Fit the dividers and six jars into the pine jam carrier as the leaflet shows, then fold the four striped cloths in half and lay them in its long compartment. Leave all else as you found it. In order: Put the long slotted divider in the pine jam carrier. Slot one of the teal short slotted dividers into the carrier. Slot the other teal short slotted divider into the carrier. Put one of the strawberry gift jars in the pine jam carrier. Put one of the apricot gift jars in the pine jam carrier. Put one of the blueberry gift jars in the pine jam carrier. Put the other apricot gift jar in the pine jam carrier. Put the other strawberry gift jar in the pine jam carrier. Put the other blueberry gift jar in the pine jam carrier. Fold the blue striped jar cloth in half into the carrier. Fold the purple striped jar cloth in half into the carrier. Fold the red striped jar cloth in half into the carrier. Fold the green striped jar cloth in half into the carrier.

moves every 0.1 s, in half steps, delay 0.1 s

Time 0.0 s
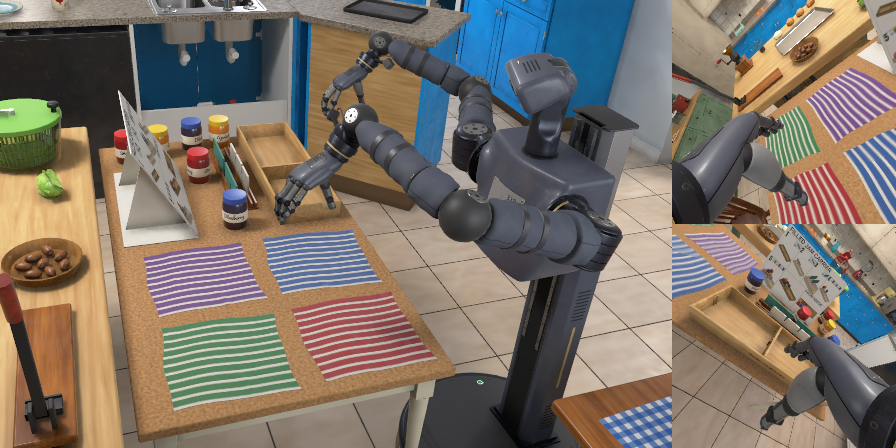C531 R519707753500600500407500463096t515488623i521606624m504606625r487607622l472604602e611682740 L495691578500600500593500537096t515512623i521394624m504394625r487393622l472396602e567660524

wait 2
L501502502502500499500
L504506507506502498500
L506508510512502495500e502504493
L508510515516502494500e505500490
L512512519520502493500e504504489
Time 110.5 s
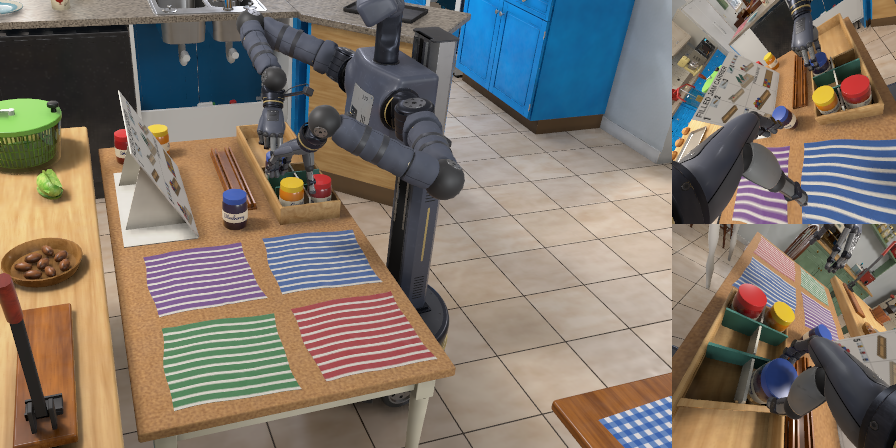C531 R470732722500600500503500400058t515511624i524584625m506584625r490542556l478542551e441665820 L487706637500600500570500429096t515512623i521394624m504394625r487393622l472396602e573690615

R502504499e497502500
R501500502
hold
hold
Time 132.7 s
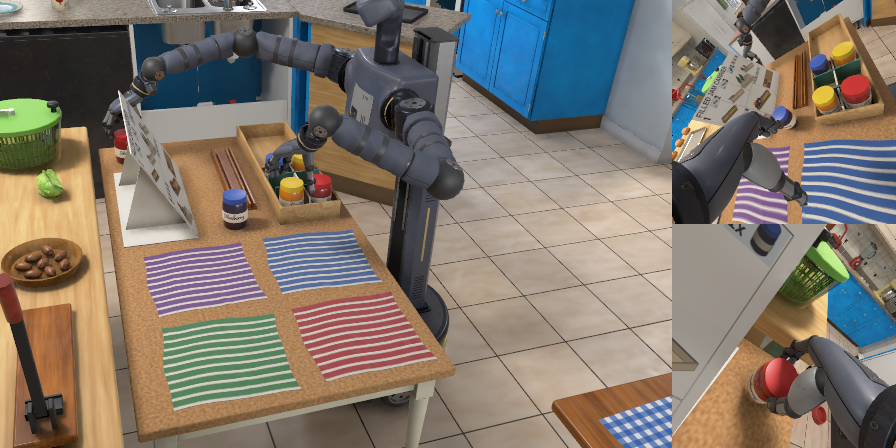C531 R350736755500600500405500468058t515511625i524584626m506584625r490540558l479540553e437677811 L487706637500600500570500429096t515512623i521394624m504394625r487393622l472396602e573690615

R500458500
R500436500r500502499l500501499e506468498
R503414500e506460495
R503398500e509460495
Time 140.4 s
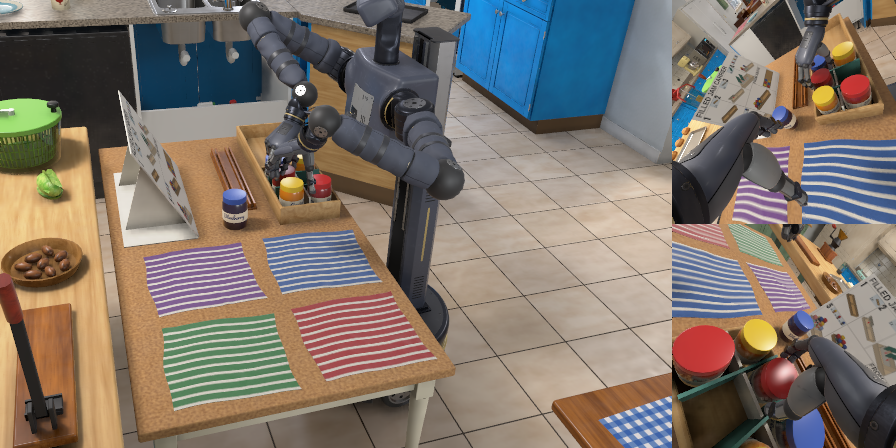C531 R476734704500600500441500419072t515503624i524590626m506590626r491539563l479539557e448648782 L487706637500600500570500429096t515512623i521394624m504394625r487393622l472396602e573690615

Rr500501501
R500494500r500501501l500500501
R500486500
R500470500r499500501
R500454500
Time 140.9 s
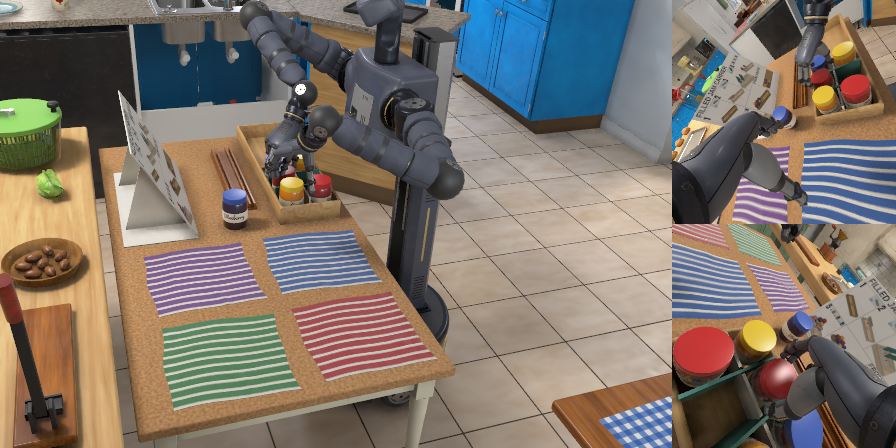C531 R476733704500600500442500419072t515503624i524590626m506590626r491540565l479539559e448648783 L487706637500600500570500429096t515512623i521394624m504394625r487393622l472396602e573690615

R495442494500498500500t500498500i500502500m500502500r500500501
R483438480500496500500e516470521
R466450461500494500500t500496500i500504500m500505500
R447476440500492500500
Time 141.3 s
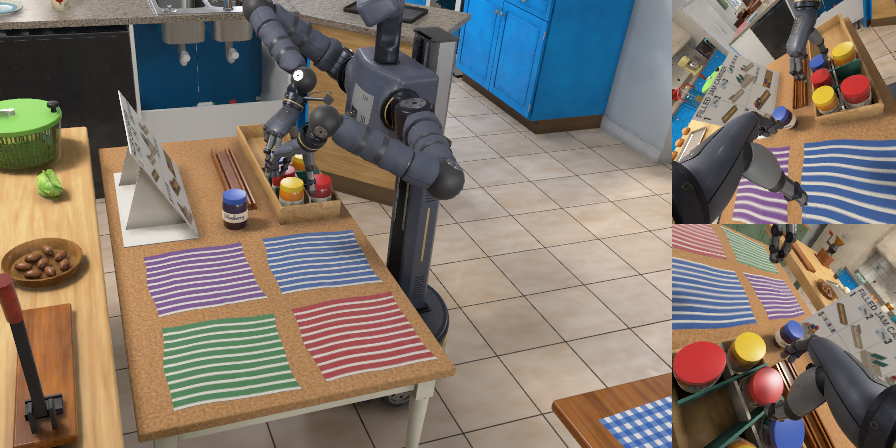C531 R474721702500600500442500418075t515502624i524592626m506591626r490540566l479539560e450642787 L487706637500600500570500429096t515512623i521394624m504394625r487393622l472396602e573690615

R434496425500490500500t500497500i500503500m500504500
R430502420500488500500
R433500421500488500500e491532457
R434498422498490501500e496532453
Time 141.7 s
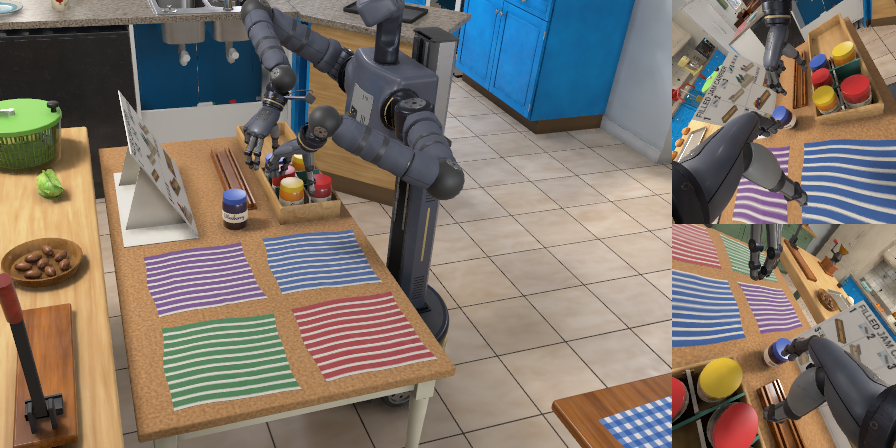C531 R462718687501600500449501414083t515498624i524596626m507596626r490540566l479539560e448647782 L487706637500600500570500429096t515512623i521394624m504394625r487393622l472396602e573690615

R437504425498490501500e496538453
R439512431498490501500e496544453
R454526447498494501500
R478544474
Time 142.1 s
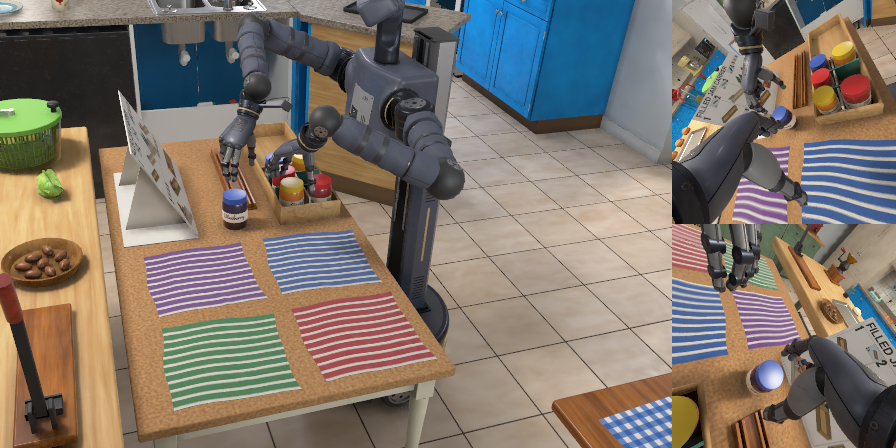C531 R448719671500600500456501410083t515498624i524596626m507597626r490540566l479539560e448655772 L487706637500600500570500429096t515512623i521394624m504394625r487393622l472396602e574690615

R495546494
R500534500
R501520502500498500500
hold
